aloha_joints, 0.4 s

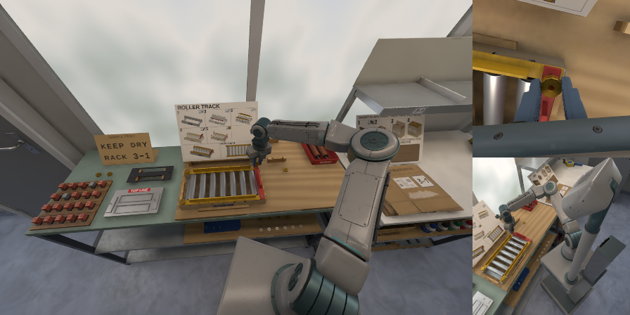R joints 19 65 75 101 -67 72 -146, 526 234 112, 0 0 -100, 64 -77 0, 23. Torso joints 585. Base. Head 18 48. Camera -1 175 735, 64 21 -74, 31 -95 0
[0.338, 1.129, 1.311, 1.755, -1.162, 1.263, -2.543, 0.21, 0.585, 0.000, 0.000, 0.000, 0.314, 0.837]

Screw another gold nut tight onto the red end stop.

[0.336, 1.158, 1.305, 1.760, -1.194, 1.257, -2.529, 0.17, 0.585, 0.000, 0.000, 0.000, 0.314, 0.837]
